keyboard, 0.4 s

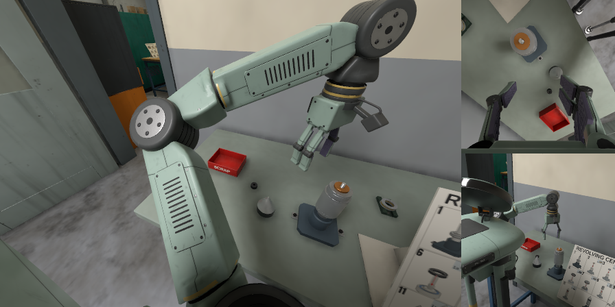R 207 244 296, 0 100 1, -89 0 -46, 78. Base. Camera 480, 0 62 78, 100 0 0

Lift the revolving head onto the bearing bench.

> d53 f10 s44 e14
